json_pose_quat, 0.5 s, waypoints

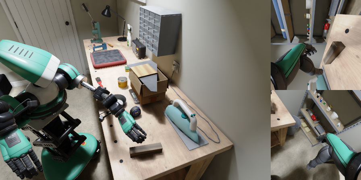R 468 -329 206, 0 0 -100, 94 -34 0, 96, tips 15 -12 123, 21 106 124, 4 106 125, -13 107 122, -28 104 102. L 757 -2 121, 63 33 -70, -58 81 -14, 71, tips 15 -4 124, 21 -89 125, 4 -90 125, -12 -90 122, -28 -90 109. Camera 934 -419 749, -34 72 -61, 90 43 0
{"right": {"position": [0.468, -0.329, 0.206], "rotation": [0.002, 0.818, 0.576, -0.001], "gripper": 0.096, "thumb": [0.015, -0.012, 0.123], "index": [0.021, 0.106, 0.124], "middle": [0.004, 0.106, 0.125], "ring": [-0.013, 0.107, 0.122], "little": [-0.028, 0.104, 0.102]}, "left": {"position": [0.757, -0.002, 0.121], "rotation": [0.384, -0.306, 0.869, 0.056], "gripper": 0.071, "thumb": [0.015, -0.004, 0.124], "index": [0.021, -0.089, 0.125], "middle": [0.004, -0.090, 0.125], "ring": [-0.012, -0.090, 0.122], "little": [-0.028, -0.090, 0.109]}}

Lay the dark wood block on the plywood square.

{"right": {"position": [0.469, -0.329, 0.205], "rotation": [0.001, 0.818, 0.576, -0.001]}, "left": {"position": [0.799, -0.017, 0.065], "rotation": [0.385, -0.308, 0.868, 0.057], "gripper": 0.070, "thumb": [0.015, -0.004, 0.125], "index": [0.021, -0.090, 0.125], "little": [-0.028, -0.092, 0.108]}}
